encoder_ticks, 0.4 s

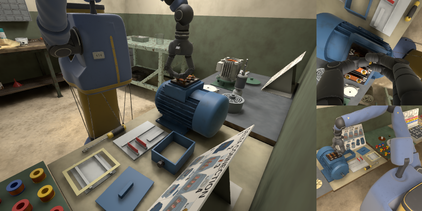R joints 134 6 -116 103 -60 38 -23, 665 132 267, 0 0 -100, -87 -50 0, 0, tips 0 -11 159, 15 0 156, -15 13 162. Torso joints 506. Camera 1154 -418 534, -65 57 -51, 65 76 2
3567,2114,727,3218,1370,2475,1791,0,0,-11,159,15,0,156,-15,13,162,506

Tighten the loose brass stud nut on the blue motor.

3527,2131,784,3223,1301,2449,2287,0,0,12,142,15,-8,149,-15,-12,147,505
